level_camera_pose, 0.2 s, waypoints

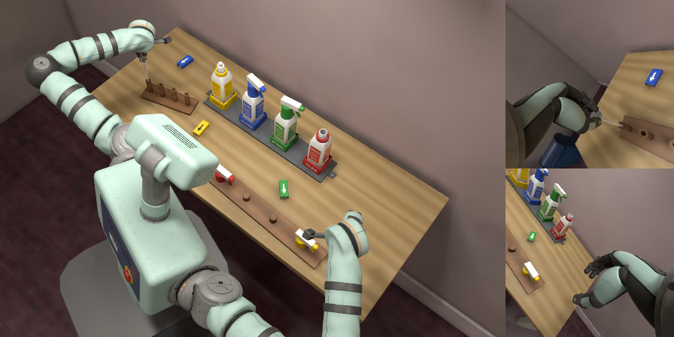R 222 1078 475, 0 100 0, 48 0 87, 40, tips 12 13 105, 20 65 106, 6 66 105. L -355 1196 1156, 0 100 0, 51 0 -86, 9, tips 12 -28 104, 20 -49 105, 5 -50 105. Base. Camera 1385, 0 85 52, 100 0 0
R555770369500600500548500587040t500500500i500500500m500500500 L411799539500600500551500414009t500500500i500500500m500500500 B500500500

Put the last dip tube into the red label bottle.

R555770369500600500548500587041 L411796539500600500551500414000t501496499i499503499
